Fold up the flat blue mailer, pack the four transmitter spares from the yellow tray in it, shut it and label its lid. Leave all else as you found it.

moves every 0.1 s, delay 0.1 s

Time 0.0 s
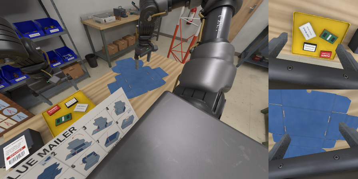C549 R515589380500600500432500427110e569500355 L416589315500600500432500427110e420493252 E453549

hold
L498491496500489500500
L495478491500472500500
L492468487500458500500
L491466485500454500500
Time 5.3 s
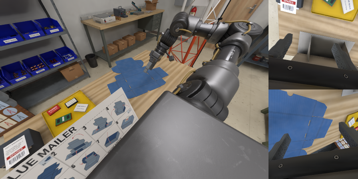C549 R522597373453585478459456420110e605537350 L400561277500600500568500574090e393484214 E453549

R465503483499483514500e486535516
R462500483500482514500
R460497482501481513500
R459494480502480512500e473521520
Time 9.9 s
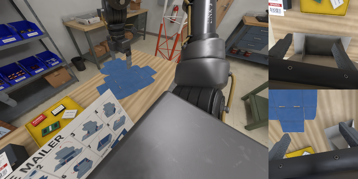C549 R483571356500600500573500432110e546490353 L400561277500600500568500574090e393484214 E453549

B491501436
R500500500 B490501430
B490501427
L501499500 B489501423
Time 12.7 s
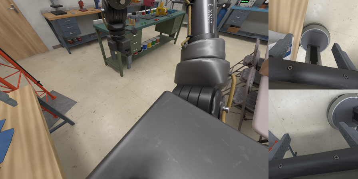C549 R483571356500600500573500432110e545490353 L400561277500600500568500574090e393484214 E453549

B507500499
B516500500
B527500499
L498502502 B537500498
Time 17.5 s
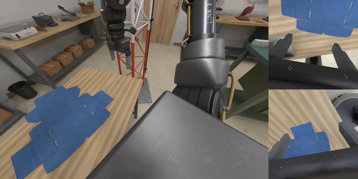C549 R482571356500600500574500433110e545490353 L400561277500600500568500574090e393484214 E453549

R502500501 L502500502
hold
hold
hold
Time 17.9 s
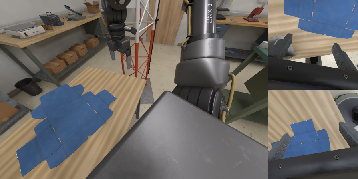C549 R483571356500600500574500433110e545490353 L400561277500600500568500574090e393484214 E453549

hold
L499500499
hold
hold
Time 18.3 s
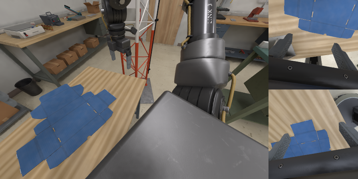C549 R483571356500600500574500433110e545490353 L400561277500600500568500574090e393484214 E453549

hold
hold
E502500
E517501
E544503
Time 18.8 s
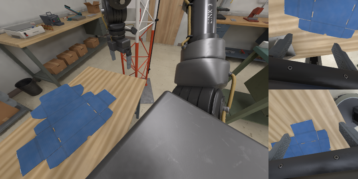C549 R483571356500600500574500432110e546490353 L400561277500600500568500573090e393484214 E453549

E579506
E611508
E633510
E643510
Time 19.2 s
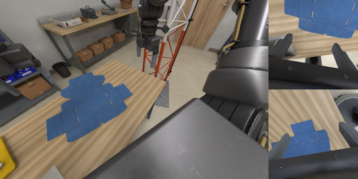C551 R524571355500600500548500412110e582490332 L420561307500600500588500548090e393484250 E471551

E637510
E617509
E585506
hold
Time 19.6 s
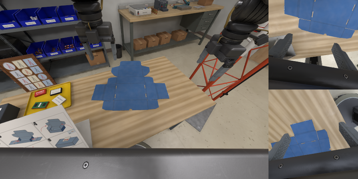C553 R586570324500600500495500400110e623489274 L473560338500600500600500494090e419483304 E503553

hold
hold
hold
hold
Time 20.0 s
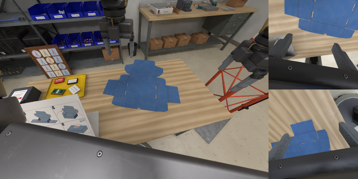C554 R596570314500600500483500401110e628489260 L486560341500600500598500483090e428483313 E510554

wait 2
R478516501501500500493 L507526509
R455531502501500500486 L515552517
R440543503501499500500e479508542 L520572524499499500500
R439543505501499500487 L520573527500499500500
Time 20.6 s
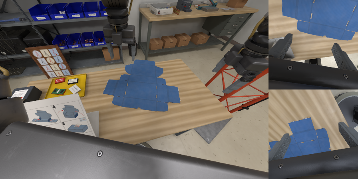C553 R589575314500600501483501402102e626490265 L488568344500600500598500483090e431488319 E510554

R438543502502499500500 L520573525
R438542501502500500493 L520571522501499500500e528546527
R438542500502500500500 L521571522e529547524
R438544502502499500493 L520572523e531550521
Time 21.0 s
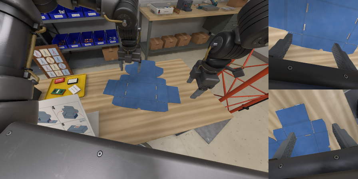C554 R566591315501600502484503401082e614494283 L496595353499600499599500484090e441505330 E510554

R438543503 L520572524501499499500e531552518
R439543503502499501492 L518568523
R439542502e438529537 L513544515
R439543501502500500493 L506519506
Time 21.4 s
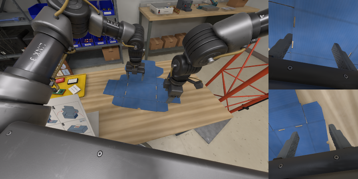C554 R543608315501600504484504401067e592503301 L504623361500600499599500485090e454524337 E510554

R438543501502500500500
R441540501502499500500
R461527501 L499500500500500500500
R484512501
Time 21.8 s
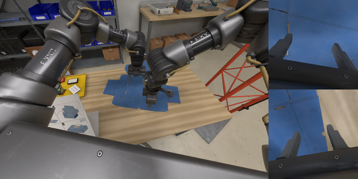C554 R521624316502600506485506401060e568516313 L505627363500600500599500485090e456528338 E510554

hold
R501499500
hold
hold
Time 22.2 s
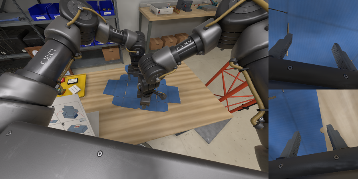C554 R516627316501600506485507401060e563519314 L505627363500600500599500485090e455528338 E510554

hold
R500500501 L500500501
hold
hold
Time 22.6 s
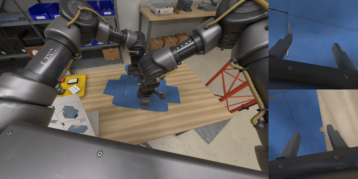C554 R516627316501600507485507401060e563519314 L505628363500600500599500485090e456528338 E510554

R499500500
hold
hold
R500505500 L499514498
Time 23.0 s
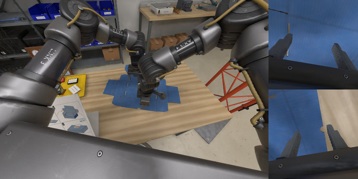C554 R516627317501600507485507401060e563519314 L505628363500600500599500485090e456528338 E510554

R500510500 L499527498
R500514501 L499531498
R499514501e495509503 L500523500
R499514501e496509503 L500516500
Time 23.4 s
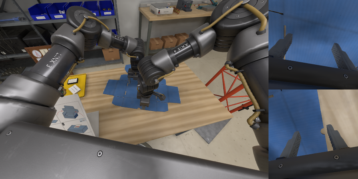C554 R516631317501600507485507401060e563521315 L505636363500600500599500485090e456534339 E510554

R499513500501501500500e496509503 L500511499
R500513501e498511503 L500510499
R500513501e498510503 L500510500
R500509501 L500514500
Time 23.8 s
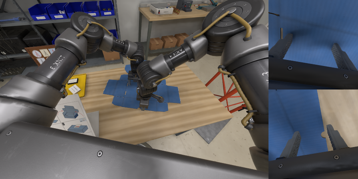C553 R516636318501600507484507402060e561525316 L505640363500600500599500485090e457537340 E510554

L500518500
L500519500
hold
hold
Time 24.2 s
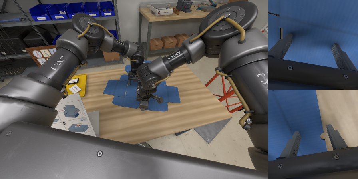C553 R516638318501600508484508402060e561528318 L505640364500600501599500485090e457538341 E510554

hold
hold
R501501505
R502502506
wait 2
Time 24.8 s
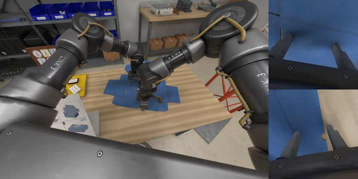C553 R516638319501600508484508402060e561528318 L505640364500600501599500485090e457538341 E510554

hold
R501504503
R501506504
R501509504
R500509504
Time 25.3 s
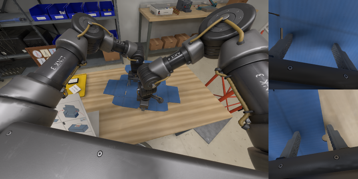C553 R516639319501600508484508402060e561529318 L505640364500600501599500485090e457538341 E510554

R501507508
R502504512
R502503513
R502502510
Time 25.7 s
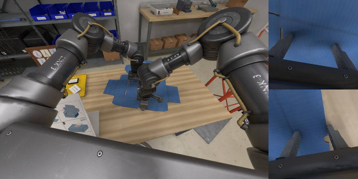C553 R516640320501600506485506401061e561530319 L505640364500600501599500485090e457538341 E510554

R502499509
R502494509
R502489509
R502487510
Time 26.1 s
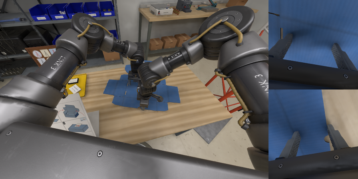C553 R516639321501600506485506401062e562530319 L505640364500600501599500485090e457538341 E510554

R502484512
R502482515
R503480518e505480494
R503481520e505481494
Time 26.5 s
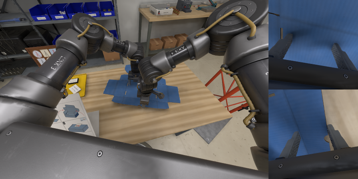C553 R517633322501600506485506401062e563525318 L505640364500600501599500485090e457538341 E510554

R504483523e505485495
R504487521503501500500e504488496
R505492506510501499500
R507499488518501497500
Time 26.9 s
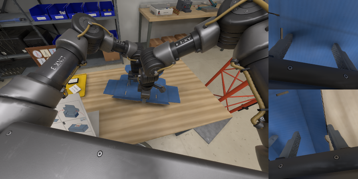C553 R517626327501600507485507401061e565519316 L505640364500600501599500485090e457538341 E510554

R517511475524500496500
R526521473525500496500e466519504
R531526482519500498500e482539511
R527525494511499499500e499541513
